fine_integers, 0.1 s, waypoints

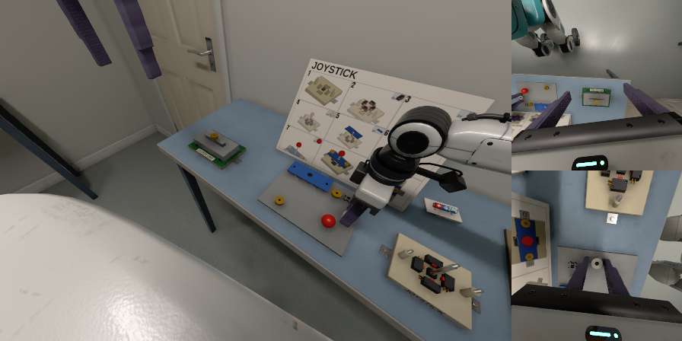R 441 -83 27, 0 -1 -100, -97 23 0, 38. L 355 415 330, 0 0 -100, 0 100 0, 128. Base. Camera 140 35 444, 59 30 -75, 45 -89 0
44131,-8288,2655,19540,-24577,88,3789,35463,41511,32965,-31,31415,-15,12800,0,0,0

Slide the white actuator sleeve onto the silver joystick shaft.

44091,-8266,2713,19546,-24579,83,1189,35468,41512,32961,-31,31415,-14,12800,3,1,0
